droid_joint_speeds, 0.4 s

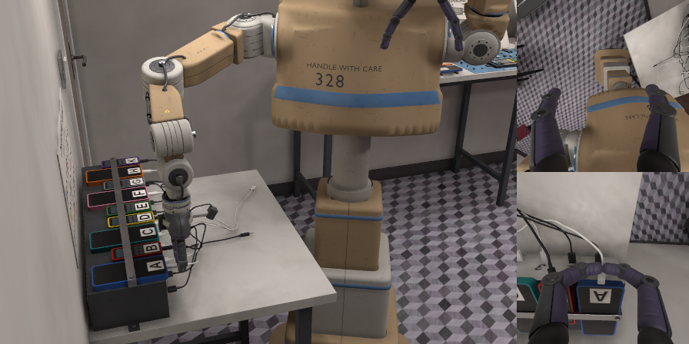R joints 80 36 -98 64 -74 -3 94, 454 -364 102, 1 -2 -100, 91 42 0, 0, tips 0 -8 131, 0 6 132. L joints 169 6 -117 94 -75 77 -102, 255 127 559, 0 0 -100, 0 -100 0, 126, tips 0 75 146, 0 -74 147. Torso joints 618. Base. Camera 1510 -17 870, -89 -14 -44, -15 99 -2

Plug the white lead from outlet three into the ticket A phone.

[0.01, 0.01, 0.04, 0.13, -0.05, -0.05, 0.11, 0.91, 0.000, -0.062, 0.032, 0.000, 0.087, 0.052, 0.01, 0.01, 0.01, 0.01, 0.00, 0.00, 0.01, 0.00, 0.000, 0.000, 0.000, 0.000, 0.000, 0.000, 0.000, 0.000, -0.001, -0.001]
